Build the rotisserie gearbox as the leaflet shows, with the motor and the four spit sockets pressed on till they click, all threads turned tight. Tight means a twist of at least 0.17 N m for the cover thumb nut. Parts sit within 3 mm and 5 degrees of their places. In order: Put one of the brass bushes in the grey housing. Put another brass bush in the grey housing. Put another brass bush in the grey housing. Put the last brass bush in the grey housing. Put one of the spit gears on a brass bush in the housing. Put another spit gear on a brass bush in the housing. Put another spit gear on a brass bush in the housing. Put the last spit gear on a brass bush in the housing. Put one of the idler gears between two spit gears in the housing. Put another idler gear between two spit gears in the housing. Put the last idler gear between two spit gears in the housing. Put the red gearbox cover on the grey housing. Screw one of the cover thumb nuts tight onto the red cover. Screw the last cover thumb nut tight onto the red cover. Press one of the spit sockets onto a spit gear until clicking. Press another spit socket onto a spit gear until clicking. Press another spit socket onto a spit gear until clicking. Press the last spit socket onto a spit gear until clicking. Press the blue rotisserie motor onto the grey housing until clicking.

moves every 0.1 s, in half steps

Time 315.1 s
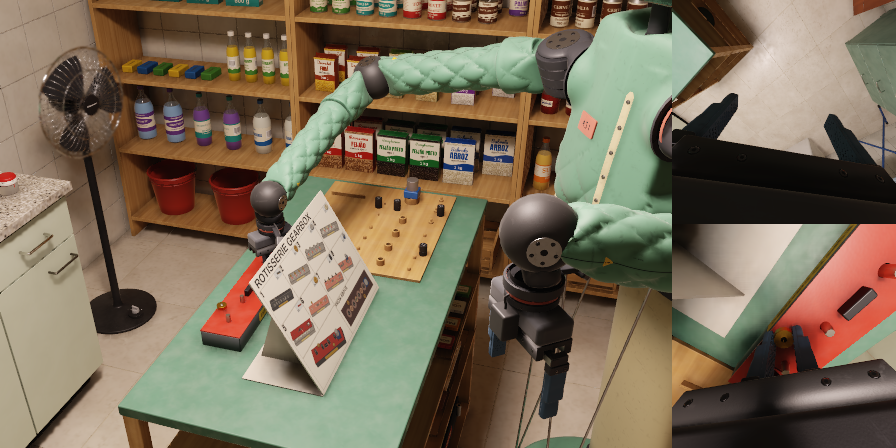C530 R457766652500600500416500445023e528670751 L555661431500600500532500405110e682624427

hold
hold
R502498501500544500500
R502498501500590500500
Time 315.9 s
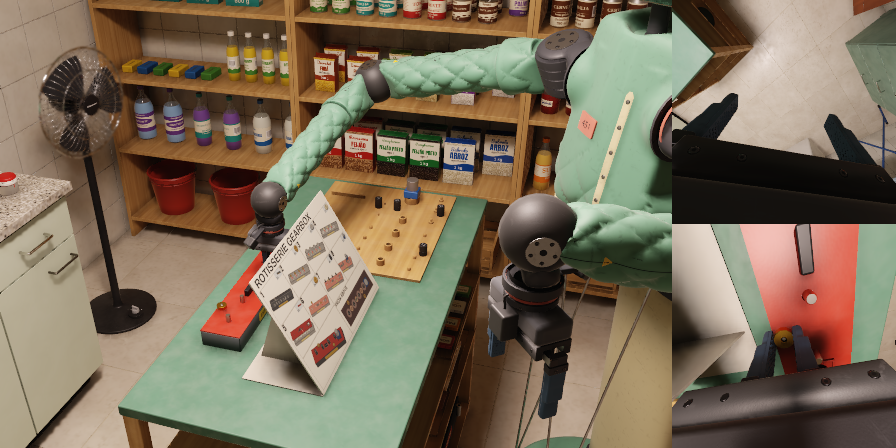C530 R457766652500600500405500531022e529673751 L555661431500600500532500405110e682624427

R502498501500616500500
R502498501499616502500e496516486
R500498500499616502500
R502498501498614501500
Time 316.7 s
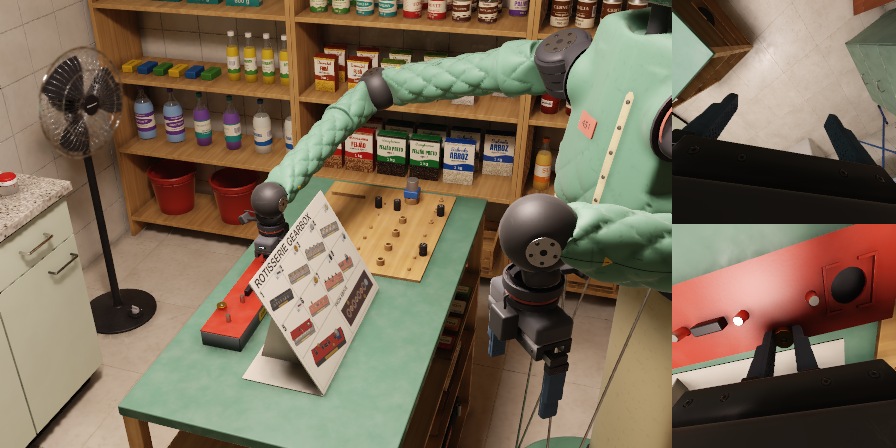C530 R457766652500600500546500589022e531679751 L555661431500600500532500405110e682624427

R500498500498616501500
R502498501499616502500
R502498501499618502500e500520487
R500498500498618501500
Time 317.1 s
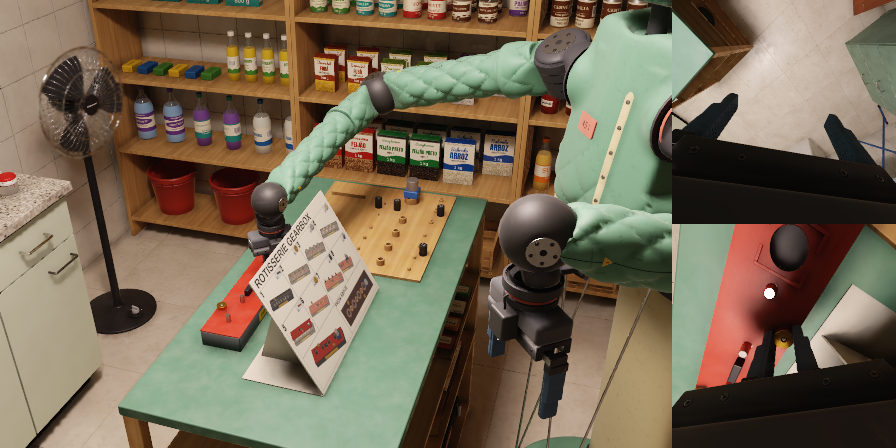C530 R457766652500600501596500528022e532682751 L555661431500600500532500405110e682624427

R500498500498610501500
R500498500498590501500
R500498500498560501500
R500498500499528502500
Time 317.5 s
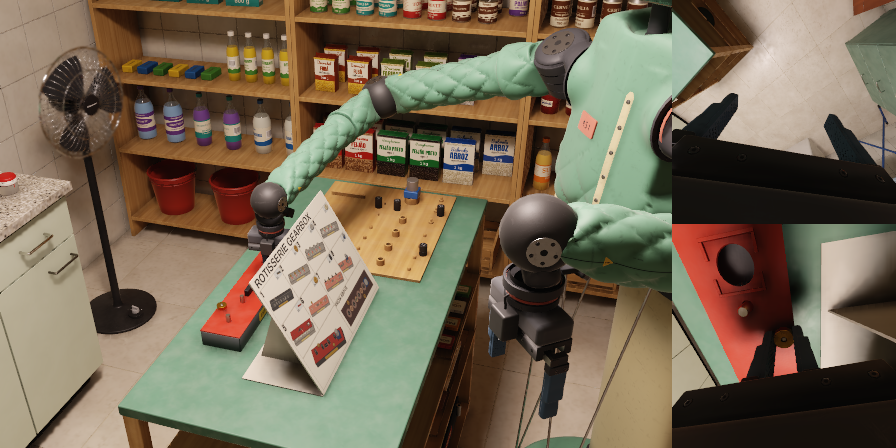C530 R457766652500600501596500472022e533685751 L555661431500600500532500405110e682624427

R500498500499510502500
hold
hold
R502498501499500502511
hold
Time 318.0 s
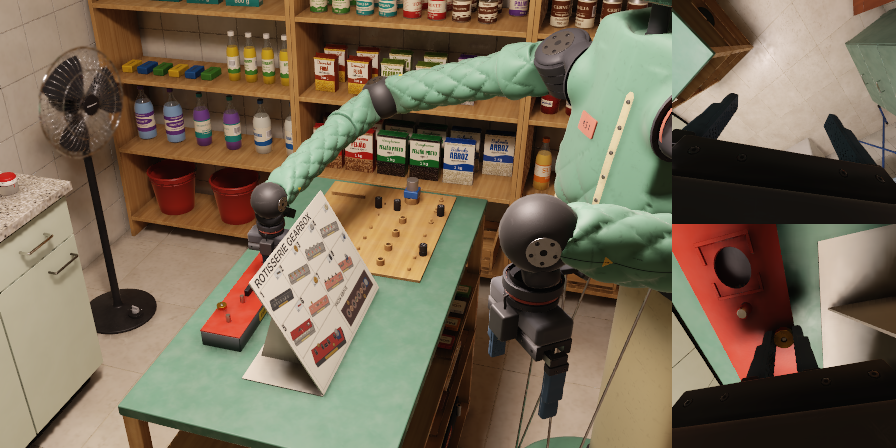C530 R457766652500600501596500471022e533685751 L555661431500600500532500405110e682624427

hold
hold
hold
hold
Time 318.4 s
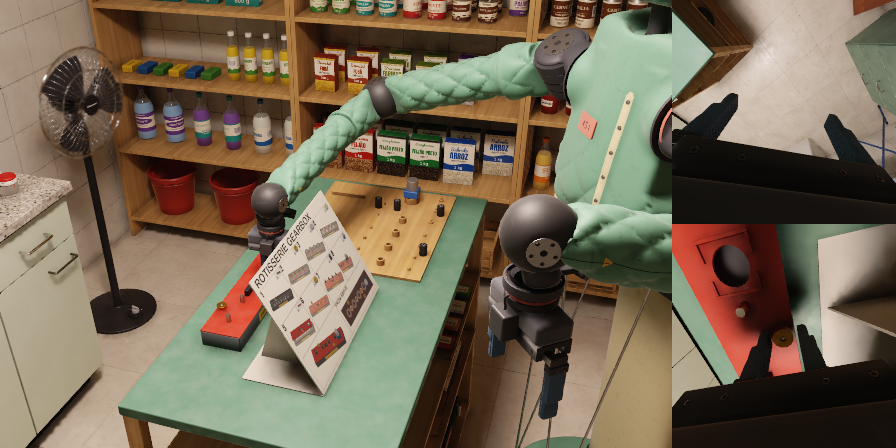C530 R457766652499600501596501471033e533685751 L555661431500600500532500405110e682624427

R501498504498482499500
R499498504500438500500e487490488
R499498502500400500500
R502496501500384500500
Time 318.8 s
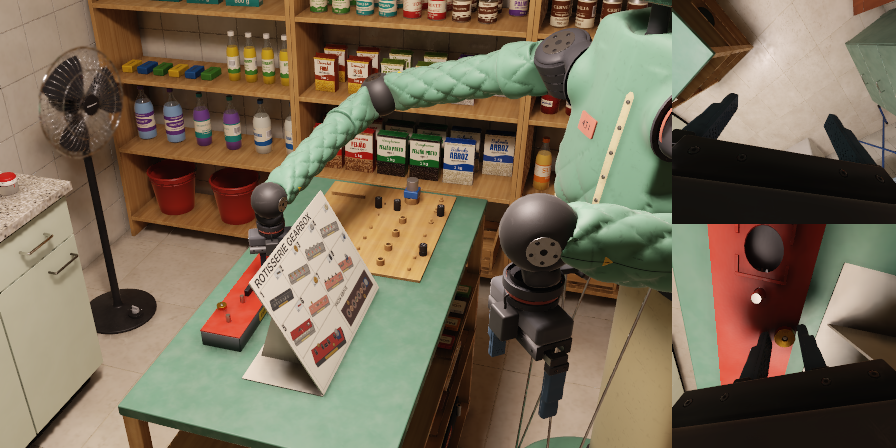C530 R457767652499600500598501519033e533683751 L555661431500600500532500405110e682624427

R503498503501384498500
R501496502500382500500
R501498502500380500500e485486487
R501498502500380500500
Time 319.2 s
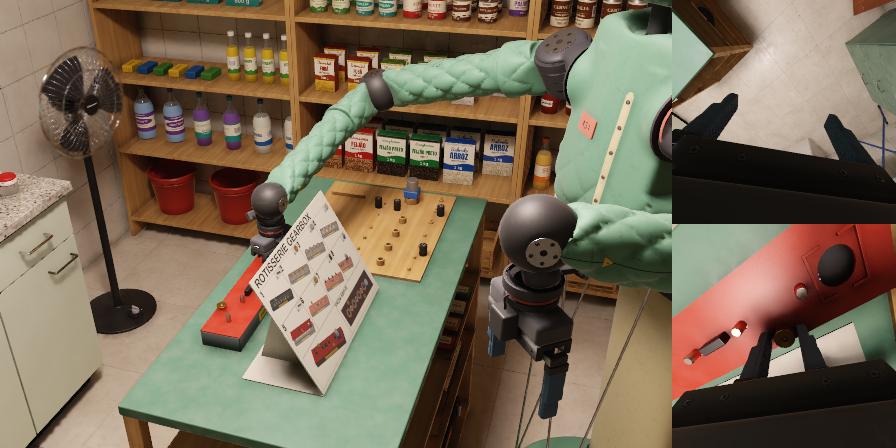C530 R457767652499600500550500586033e531680751 L555661431500600500532500405110e682624427

R501496504500382500500
R503498503500386500500
R501498502500386500500
R501498502500388500500e484490483
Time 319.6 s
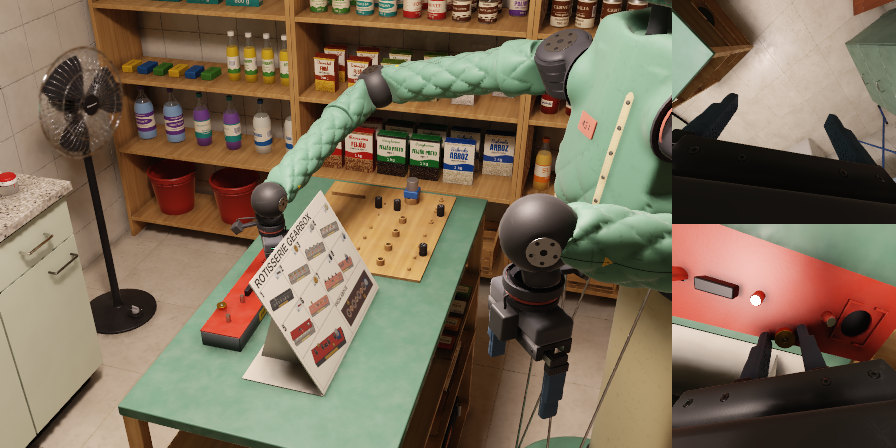C530 R457766652500600500472500596033e530677751 L555661431500600500532500405110e682624427

R501498502500386500500
R501496502500386500500
R501498502500388500500
R501498502500386500500
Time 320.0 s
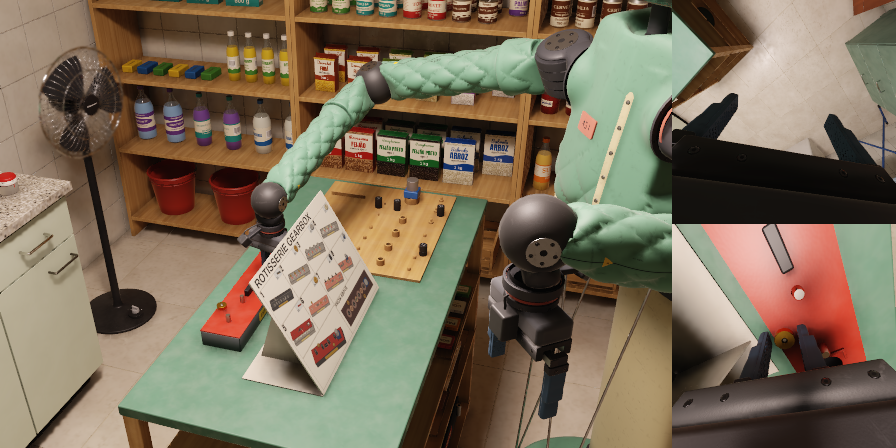C530 R457766652500600500412500547033e529674751 L555661431500600500532500405110e682624427

R501498502500388500500e486492483
R501498502500386500500
R501496502500390500500
R503498503501412498500
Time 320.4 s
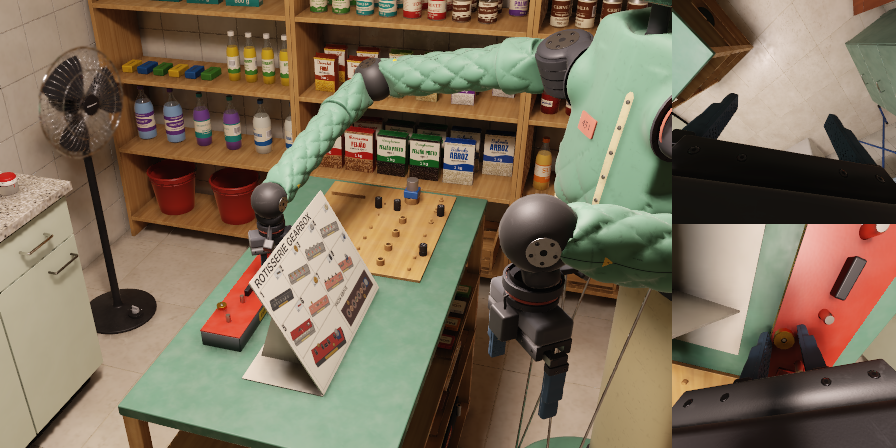C530 R457767652500600500405500470033e528672751 L555661431500600500532500405110e682624427

R501496502500444500467
R501498502500472500500
hold
hold
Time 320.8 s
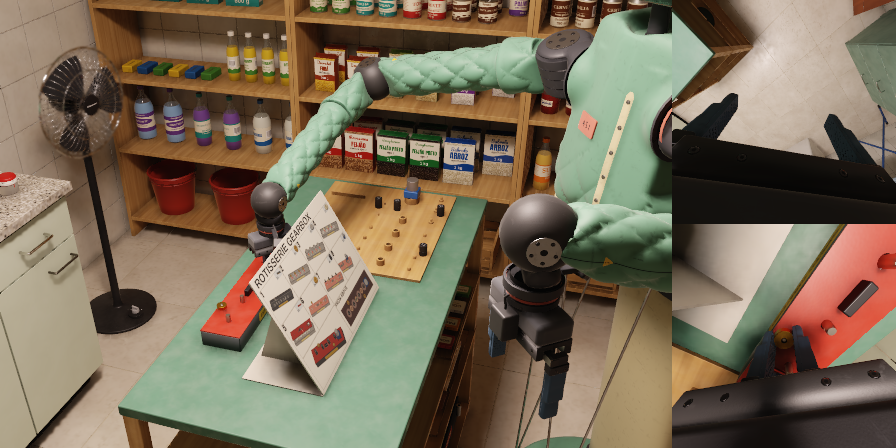C530 R458766652500600500412500453023e528671750 L555661431500600500532500405110e682624427

R499498502500504500500
R499498502500538500500
R499498502500582500500e495510488
R501498502499610502500
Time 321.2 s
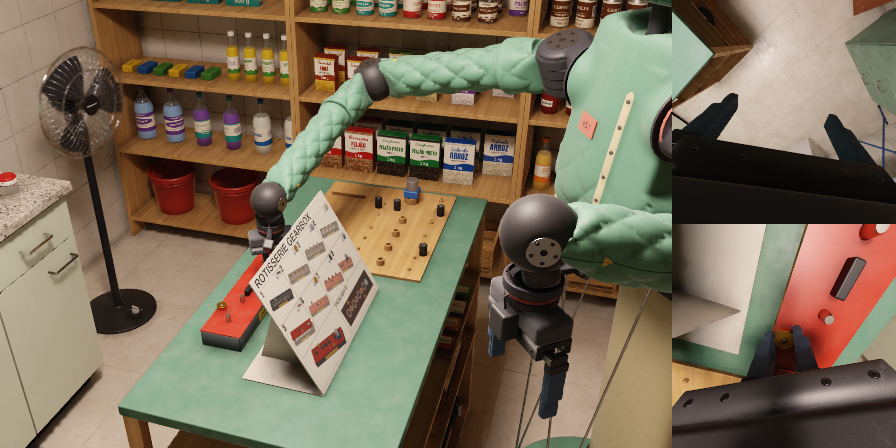C530 R457766652500600500401500488022e528672750 L555661431500600500532500405110e682624427

R501498502499616502500
R501498502500616500500
R501498502499616502500e497514489
R501498502499616502500
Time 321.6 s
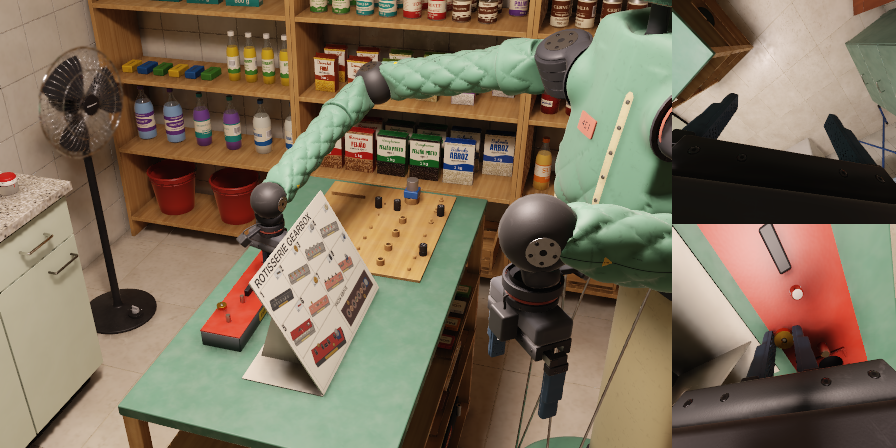C530 R457766652500600500424500564022e529674751 L555661431500600500532500405110e682624427

R501498502499618502500
R501498502499618502500
R501498502500614500500e498520487
R502498501500616500500
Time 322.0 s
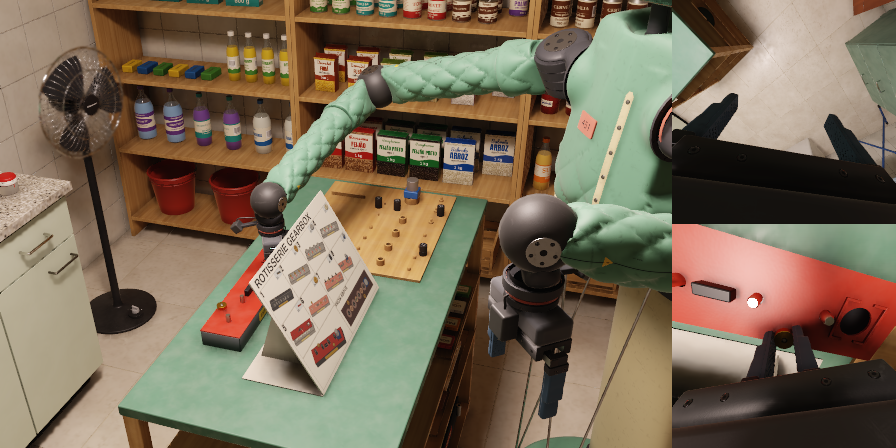C530 R457766652500600500486500599022e530677751 L555661431500600500532500405110e682624427

R502498501499616502500
R502498501499614502500e496516486
R502498501499618502500
R502498501498614501500
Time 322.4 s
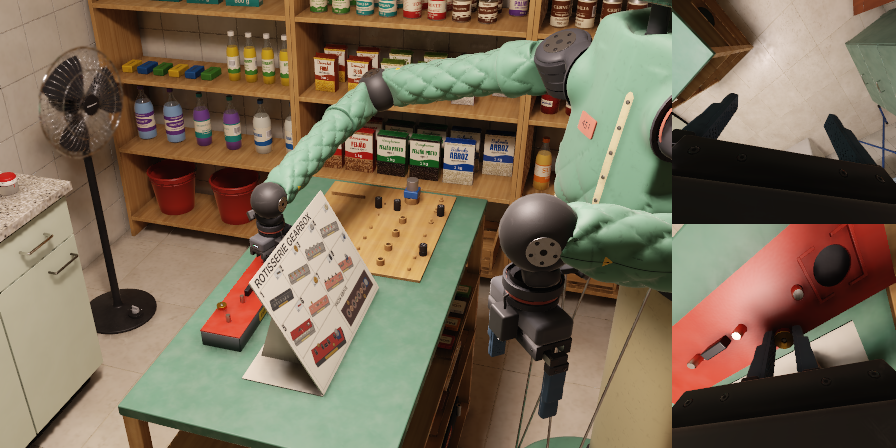C530 R457766653499600501572500570022e531679751 L555661431500600500532500405110e682624427

R502498501498616501500
R502498501498616501500
R502498499499616502500e498520485
R501498498499596502500
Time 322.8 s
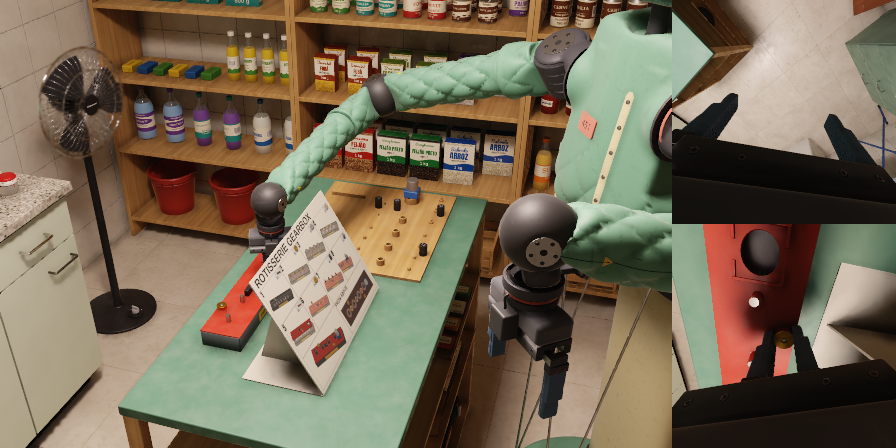C530 R457767653500600501600500497022e533683751 L555661431500600500532500405110e682624427

R501498498498574501500
R501498498498542501500
hold
hold
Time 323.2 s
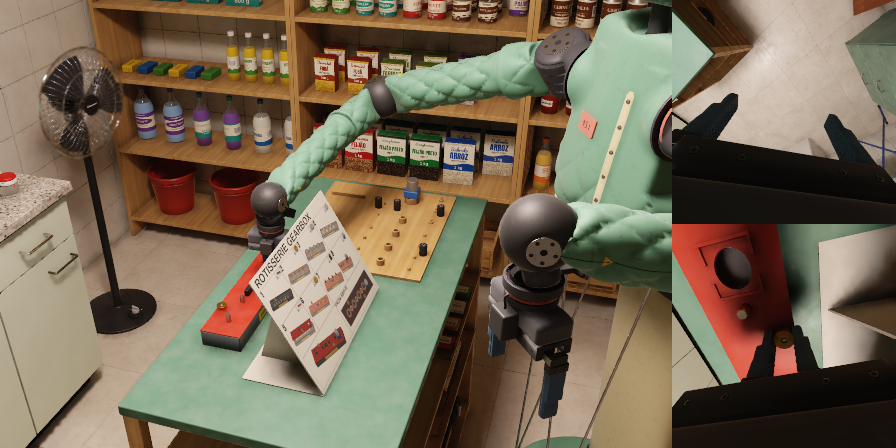C530 R457767653500600501596500471022e533684751 L555661431500600500532500405110e682624427

R500498500499500502511
hold
hold
R502498501
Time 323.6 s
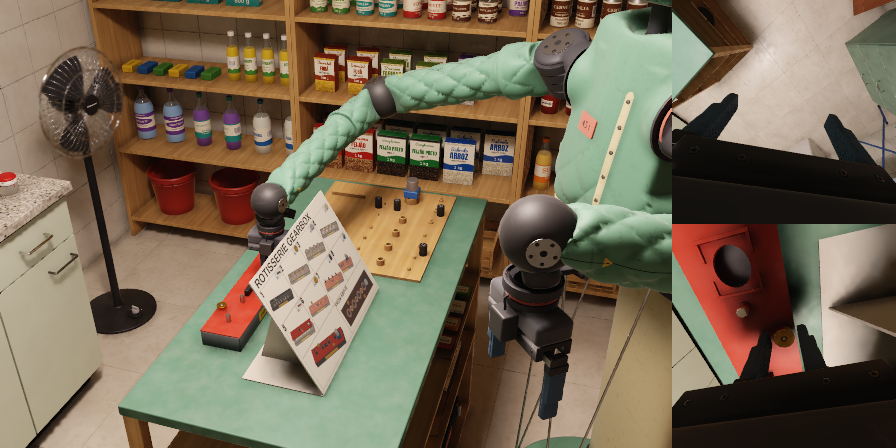C530 R457767652499600501596501471033e533685751 L555661431500600500532500405110e682624427

R501498502498496499500
R501498502500462500500
R501498502500418500500
R501498502500388500500e485486487
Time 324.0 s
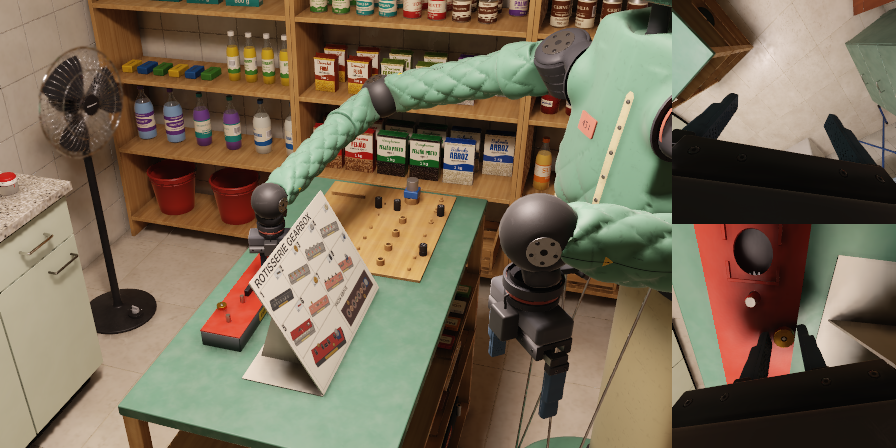C530 R457767652499600500600501509033e533684751 L555661431500600500532500405110e682624427

R501496502500384500500
R501496502500382500500
R501498502500380500500
R501498502500382500500
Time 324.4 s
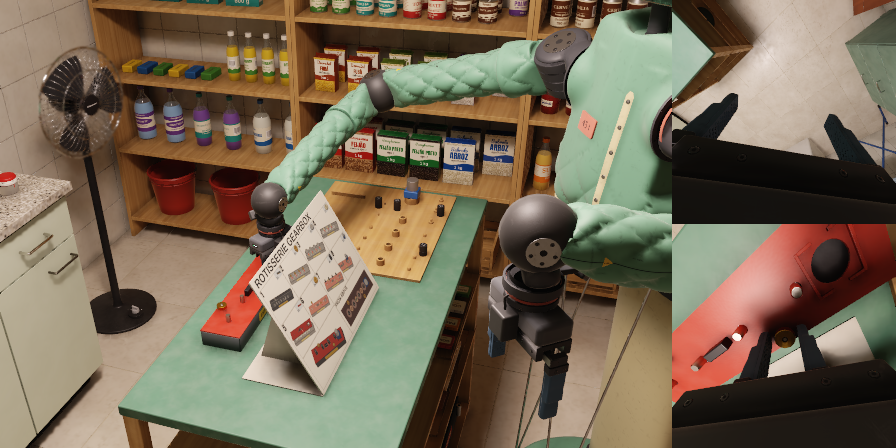C530 R457767652499600500567501574033e532680751 L555661431500600500532500405110e682624427

R501498502500384500500e485486487
R501498502500382500500
R501498502500384500500
R503496503502388501500
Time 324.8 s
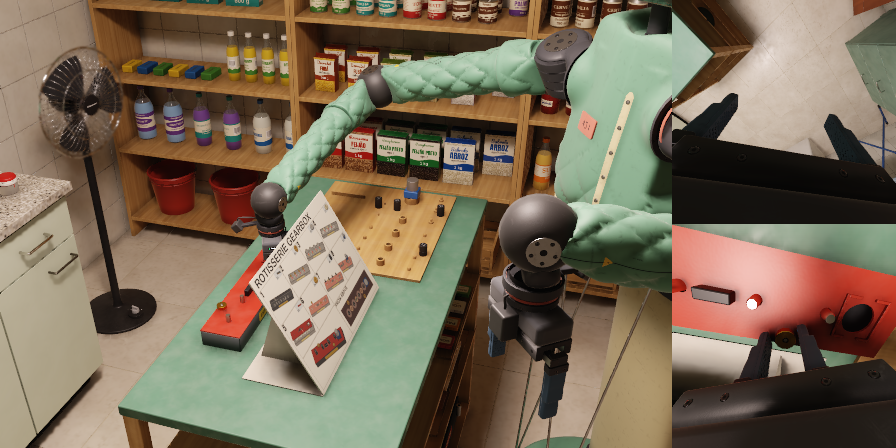C530 R457767652499600500491500600033e530677751 L555661431500600500532500405110e682624427

R503498505502388501500
R501498502500390500500
R501498502501388498500e486488485
R501498502501388498500
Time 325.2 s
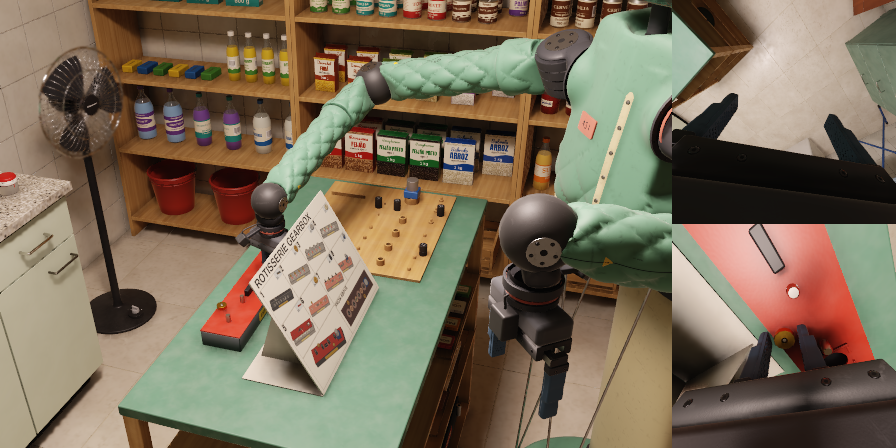C530 R457767652500600500422500563033e529674751 L555661431500600500532500405110e682624427

R501496502500388500500
R501496502500388500500
R501498502500386500500
R501498502501400498500
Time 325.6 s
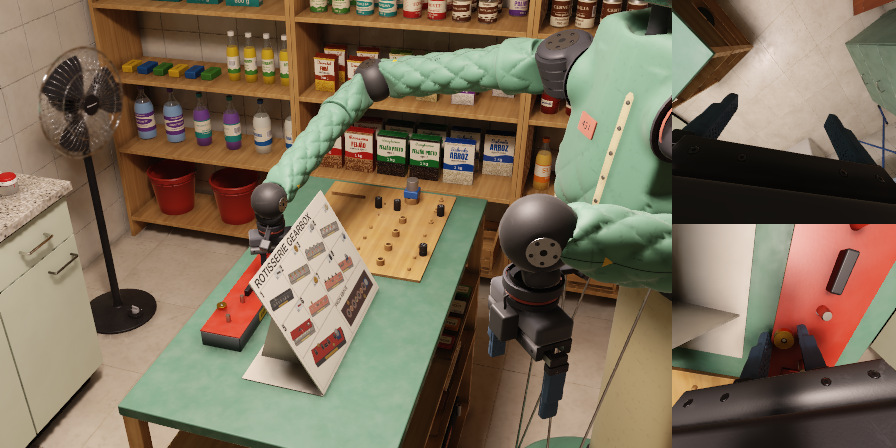C530 R457767652500600500403500477033e528672751 L555661431500600500532500405110e682624427

R501498502500428500500e488494484
R501496502500460500467
hold
R501498502498496499500
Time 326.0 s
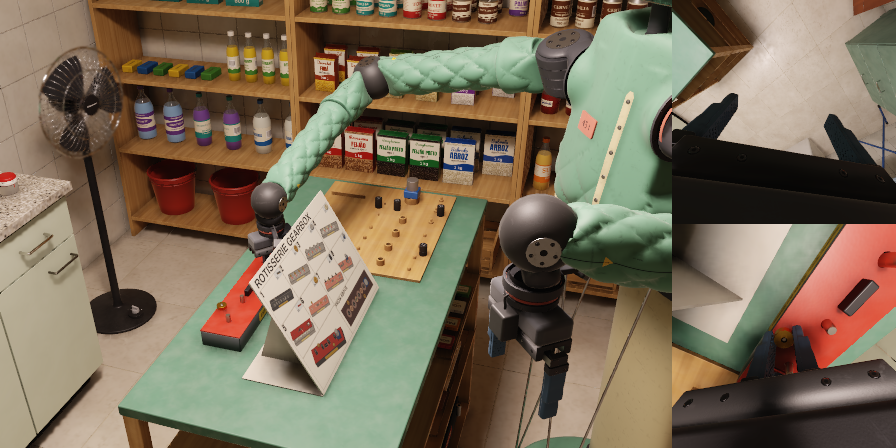C530 R457766652500600501412500453023e528670750 L555661431500600500532500405110e682624427

hold
R501498502500516500500
R501498502500560500500
R501498502500598500500
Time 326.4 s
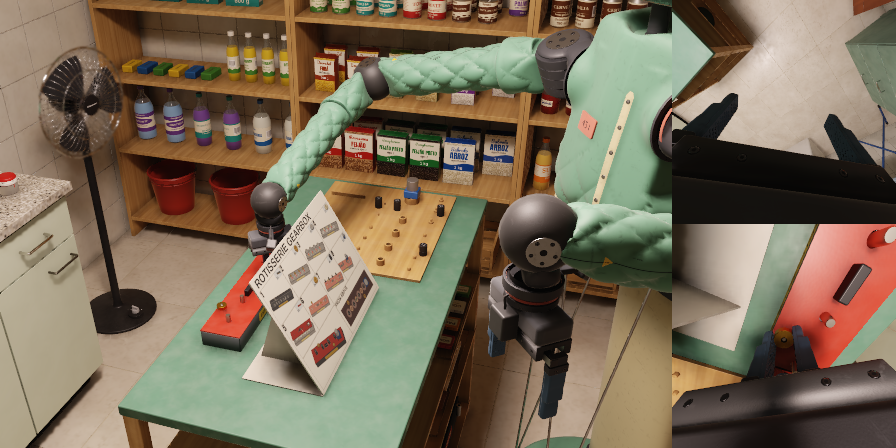C530 R457766652500600500405500469022e528671750 L555661431500600500532500405110e682624427

R501498502500612500500
R501498502499616502500e497516489
R502498501499616502500
R502498501499616502500
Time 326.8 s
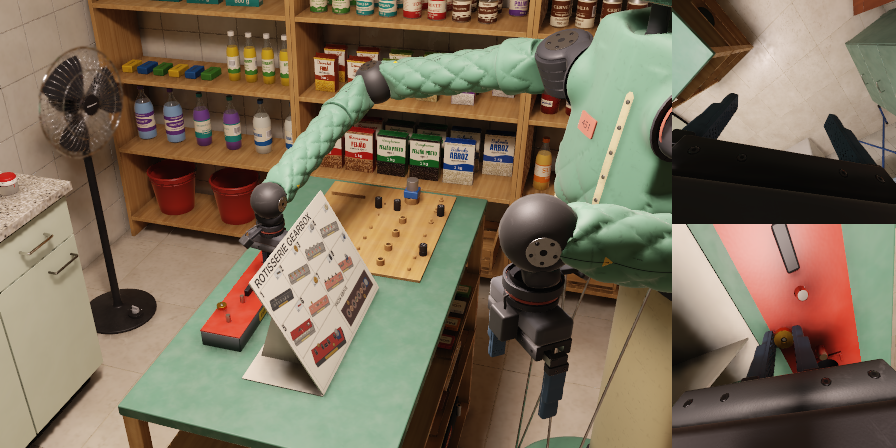C530 R457767652500600500412500548022e529673751 L555661431500600500532500405110e682624427

R502498501499616502500
R502498501499614502500e497516489
R502498501499616502500
R502498501499616502500
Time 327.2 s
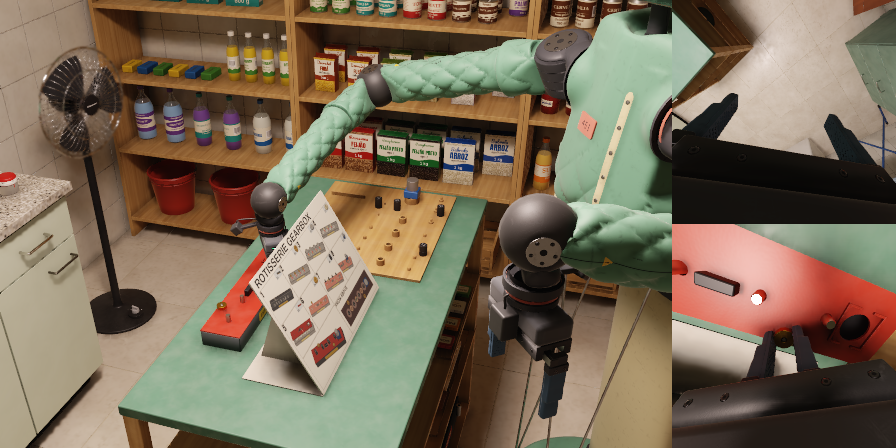C530 R457767652500600500486500599022e530676751 L555661431500600500532500405110e682624427

R502498501499616502500
R502498501499616502500e498518487
R502498501499616502500
R502498501498618501500
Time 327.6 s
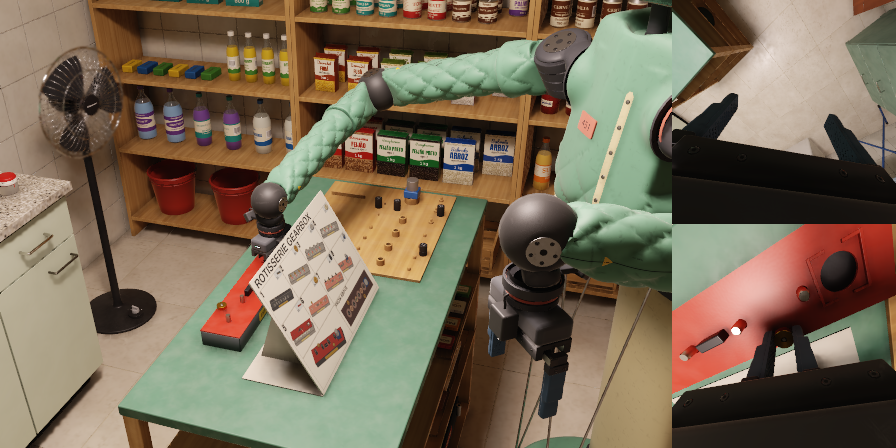C530 R457767652499600501564500577022e531679751 L555661431500600500532500405110e682624427

R502498501498618501500
R502498501499614502500e498518487
R502498501499616502500
R500498500498608501500
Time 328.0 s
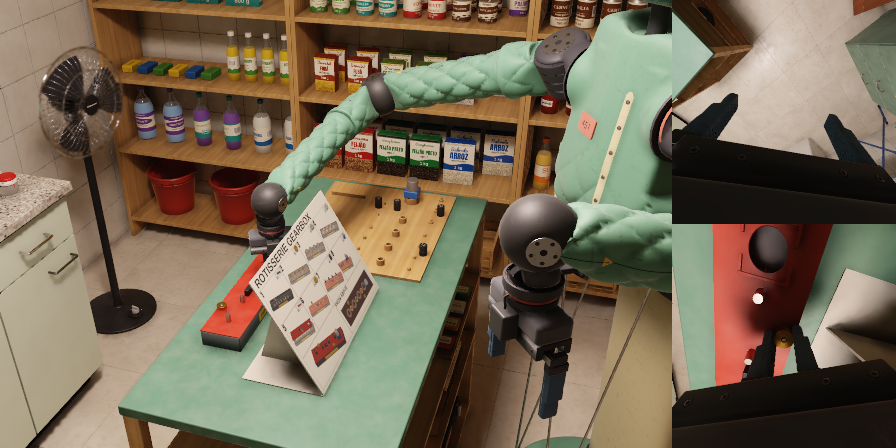C530 R457767652500600501600500505022e532682751 L555661431500600500532500405110e682624427

R500498500498584501500
R500498500499556502500
R500498500499528502500
hold
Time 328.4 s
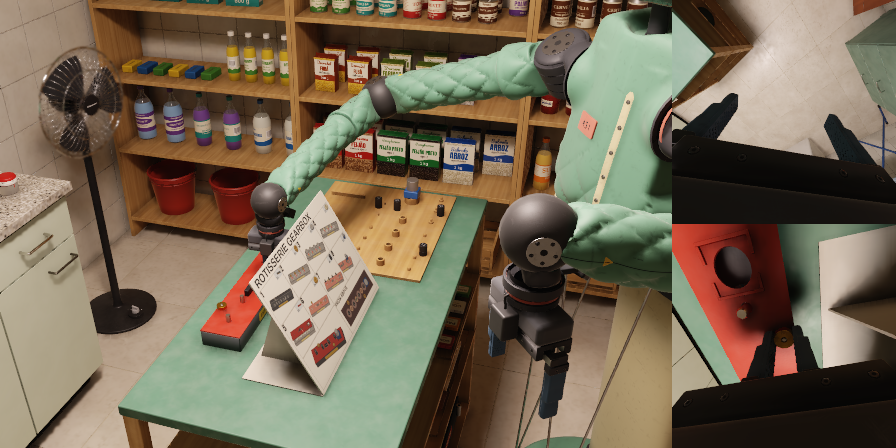C530 R457767652500600501596500471022e533685751 L555661431500600500532500405110e682624427

hold
R500498500499500502511
hold
hold
hold
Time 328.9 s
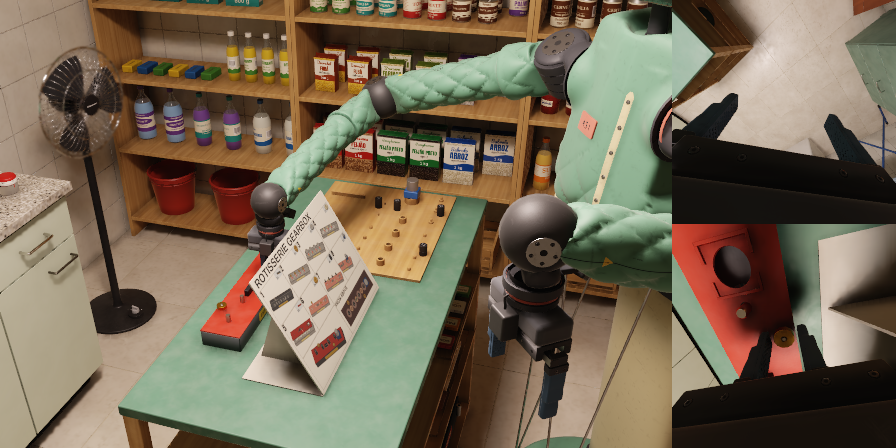C530 R457767652500600501596501471033e533685751 L555661431500600500532500405110e682624427

R501498502500496500500
R503498503500462500500
R501498502500416500500e487488488
R501498502500388500500
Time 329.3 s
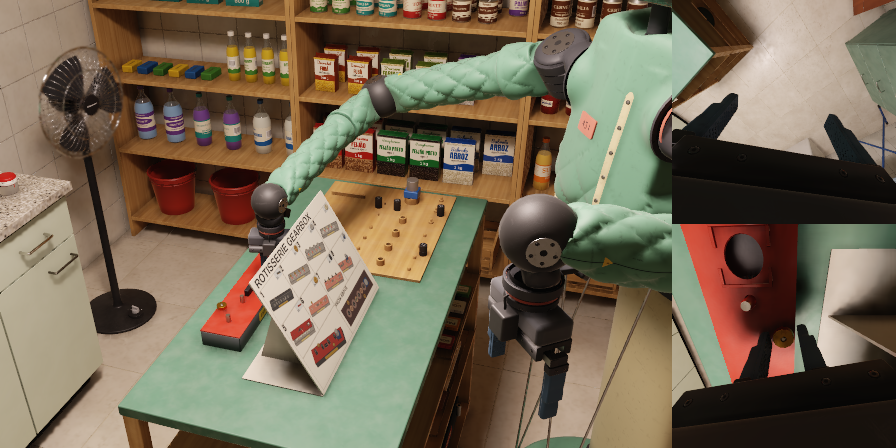C530 R457767652499600501599501488033e533683751 L555661431500600500532500405110e682624427

R501496502500384500500
R501498502500382500500
R501498502500380500500
R501498502501382498500e485486487
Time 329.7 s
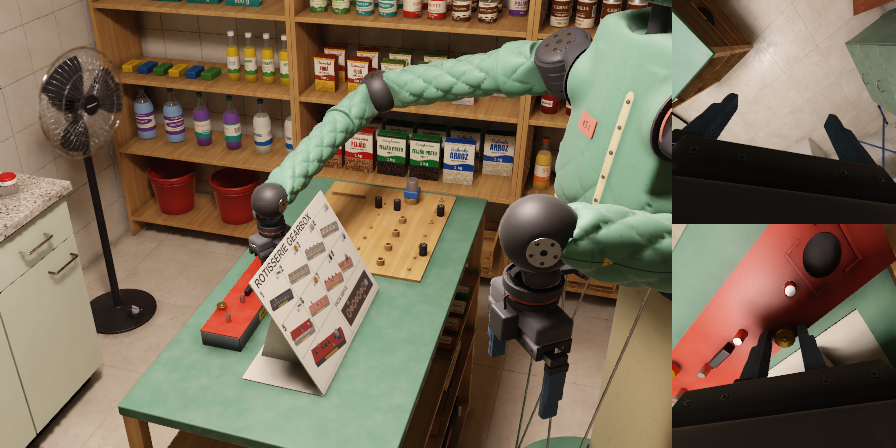C530 R457767652499600500568500574033e532680751 L555661431500600500532500405110e682624427

R501498502501382498500
R501496502500382500500
R503498503500384500500
R501496504500388500500
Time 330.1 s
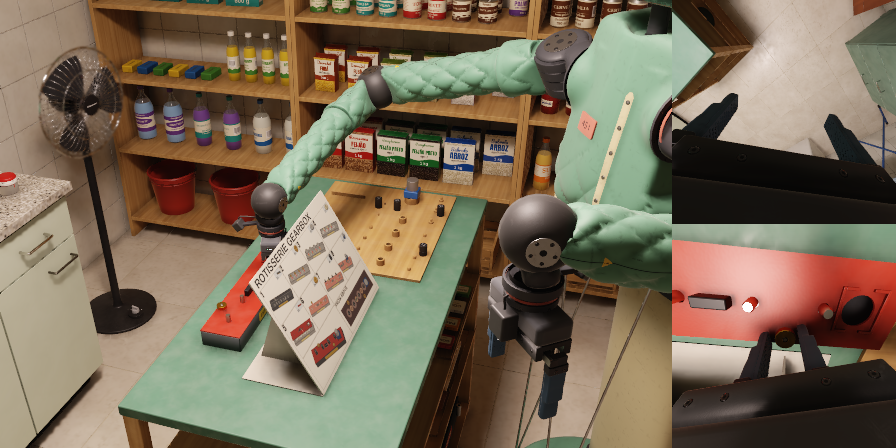C530 R457767652499600500491500600033e530677751 L555661431500600500532500405110e682624427

R501498504500388500500e488490486
R501498502500388500500
R501496502500386500500
R501498502501388498500
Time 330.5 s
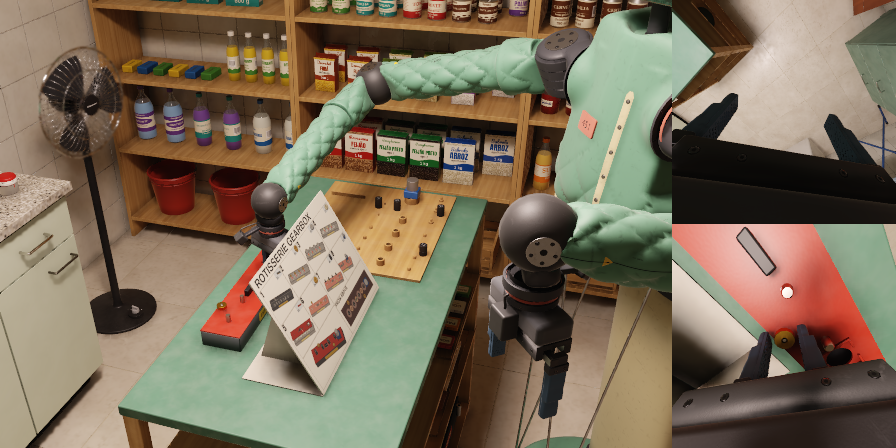C530 R457767652499600500422499563033e529674751 L555661431500600500532500405110e682624427

R501498502501386498500
R502498501500388500500e486488485
R501498502500386500500
R501496504500400500500
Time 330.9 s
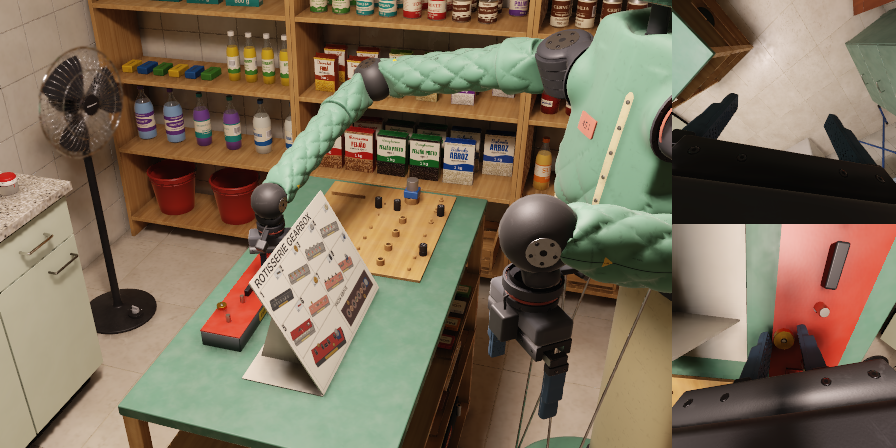C530 R457767652500600500400500498033e528671750 L555661431500600500532500405110e682624427

R501498502500426500500
R503498503500458500467
R503498503500482500500
R501498502
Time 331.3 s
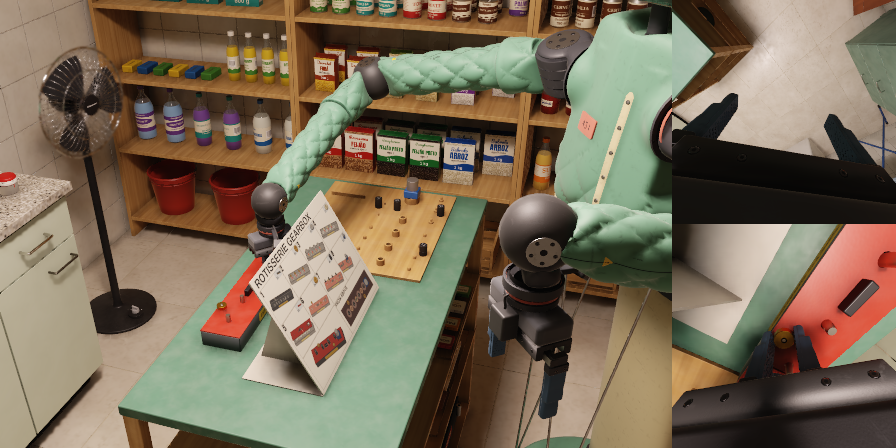C530 R457767652499600500412500453023e528670750 L555661431500600500532500405110e682624427

hold
R501498502498518499500
R501498502498560499500
R501498502500598500500
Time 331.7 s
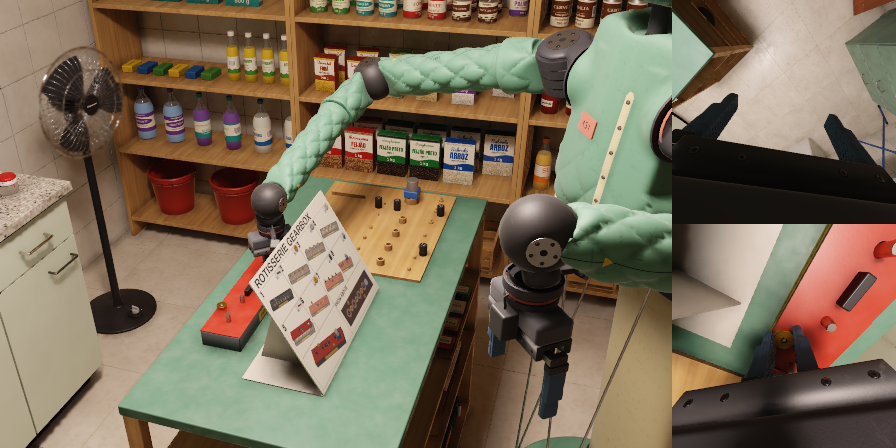C530 R457767652500600500408500461022e528671751 L555661431500600500532500405110e682624427

R501498502500614500500e496516486
R501498502500614500500
R501498502499614502500
R501498502499618502500
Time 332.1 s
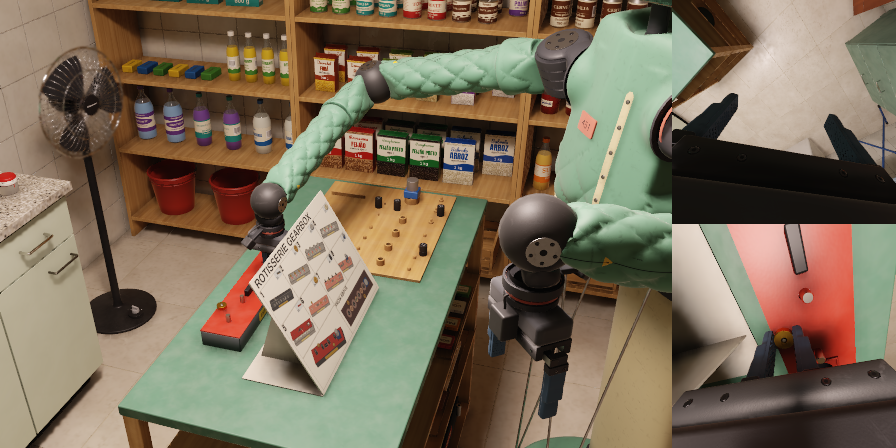C530 R457767652500600500413500549022e529674751 L555661431500600500532500405110e682624427

R501498502499614502500e497516489
R501498502499616502500
R502498501499616502500
R502498501499616502500
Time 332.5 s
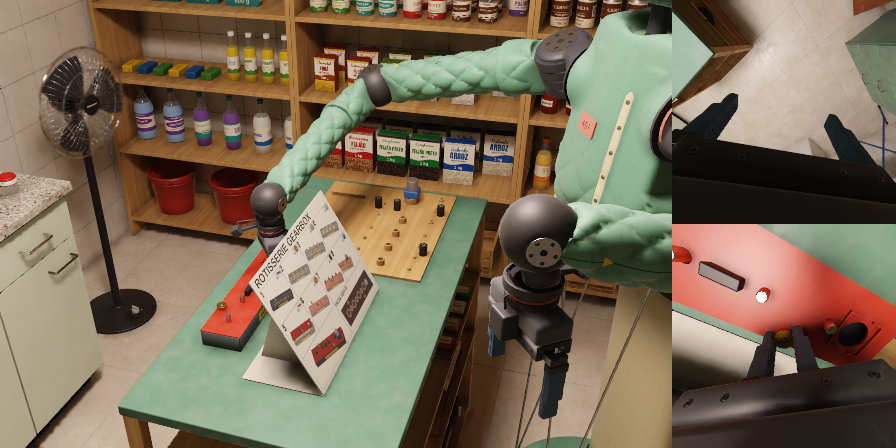C530 R457767652500600500476500597022e530676751 L555661431500600500532500405110e682624427

R502498501499616502500e498518487
R502498501499616502500
R502498501498616501500
R502498501498616501500e498518487
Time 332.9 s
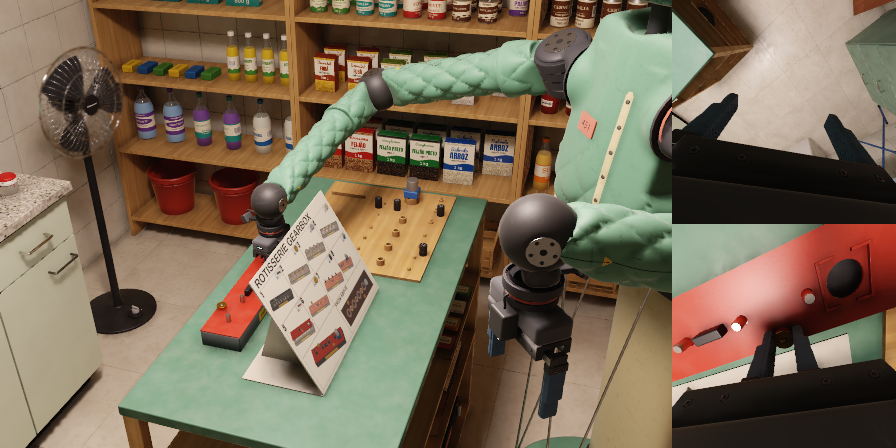C530 R457767652499600501555500584022e531679751 L555661431500600500532500405110e682624427

R502498501498618501500
R502498501498614501500
R502498501499614502500
R502498501499608502500
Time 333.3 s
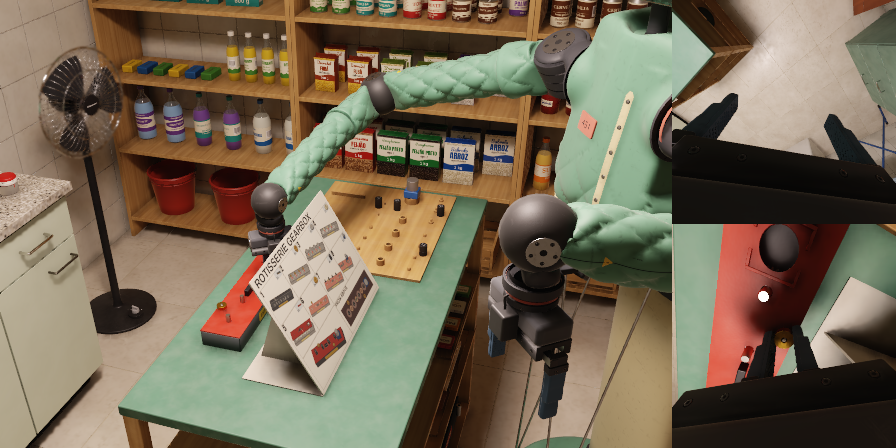C530 R457767653500600501599500516022e533682751 L555661431500600500532500405110e682624427

R500498500498588501500e496516486
R500498500498556501500
R500498500499528502500
hold
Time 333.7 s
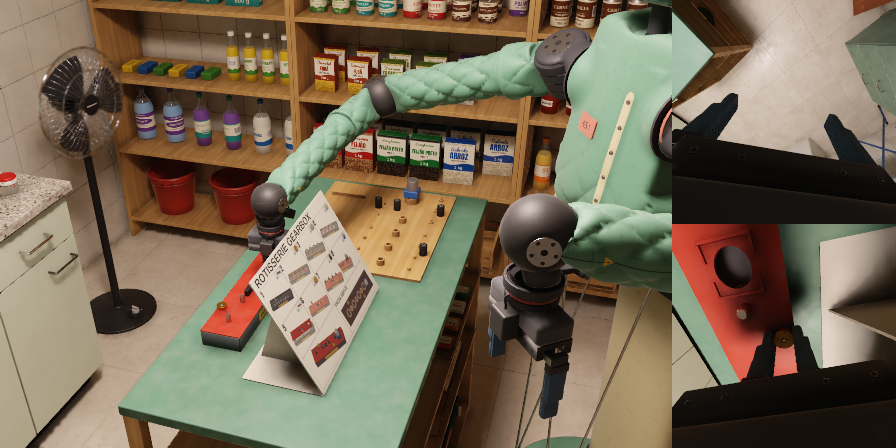C530 R457767653500600501596500471022e533684751 L555661431500600500532500405110e682624427

hold
hold
R500498500500498500511
hold
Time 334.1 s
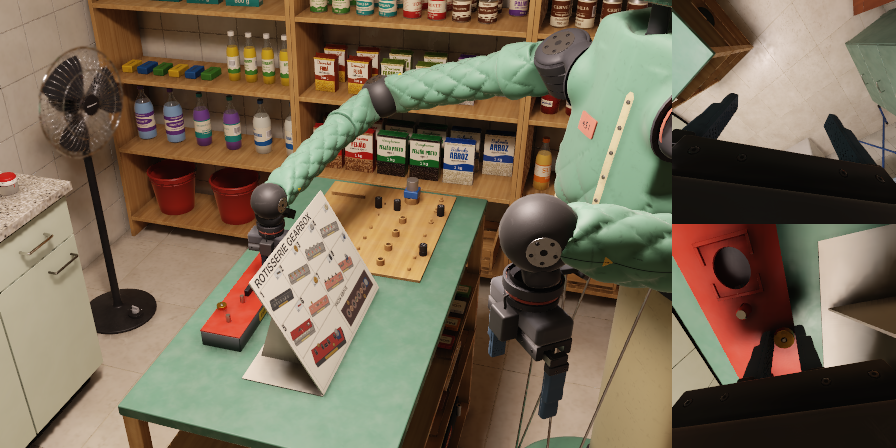C530 R457767652500600501595500470028e533684751 L555661431500600500532500405110e682624427

hold
hold
R503498503499482502500
R503498503499438502500
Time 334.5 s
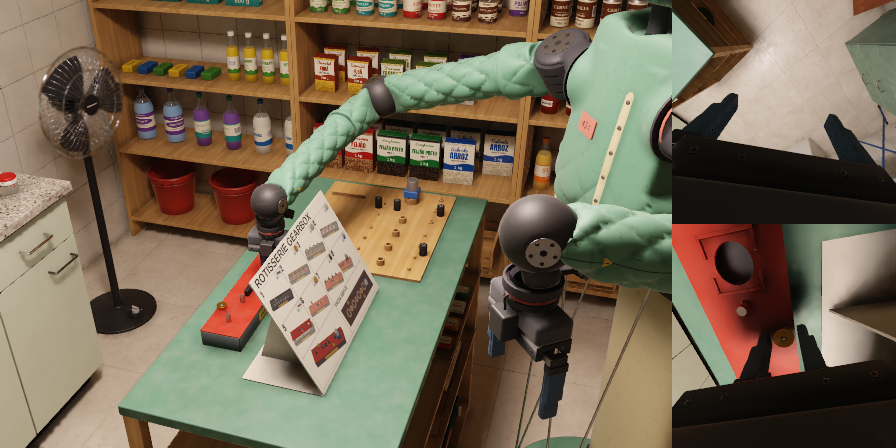C530 R457767652499600501598501480033e533684751 L555661431500600500532500405110e682624427

R501496502500400500500
R501496502501384498500
R501498502501382498500e485486487
R499498502500382500500
